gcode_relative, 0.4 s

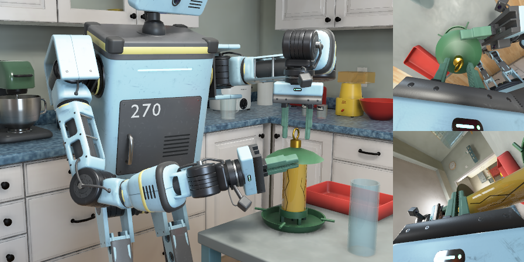R 550 117 167, 44 88 20, -31 36 -88, 5. L 512 159 223, -1 -1 -100, -70 -71 1, 41. Base. Camera 1385 -596 422, -86 48 -17, 48 88 0

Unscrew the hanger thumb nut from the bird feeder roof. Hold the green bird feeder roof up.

T1 G91 G1 X0.0 Y0.0 Z0.0 A0.0 B0.0 C0.0 S0.4
T2 G91 G1 X0.0 Y0.0 Z0.0 A-0.1 B0.0 C-0.2 S1.3
